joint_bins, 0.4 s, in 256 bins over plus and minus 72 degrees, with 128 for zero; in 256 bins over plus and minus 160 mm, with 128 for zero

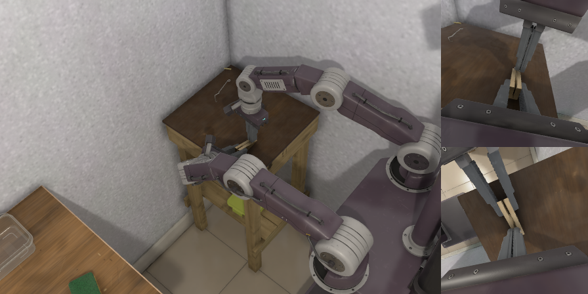R joints -13 61 50 0 69 110, 560 -74 797, -1 0 -100, 99 -14 -1, 1. L joints 3 74 57 67 71 52, 565 -13 782, 4 -87 -49, -100 -4 0, 21. Torso joints 541. Camera -143 733 2053, 47 -43 -77, -74 -66 -8

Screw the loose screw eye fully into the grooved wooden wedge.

128 128 128 127 128 206 0 128 128 128 128 128 128 3 128
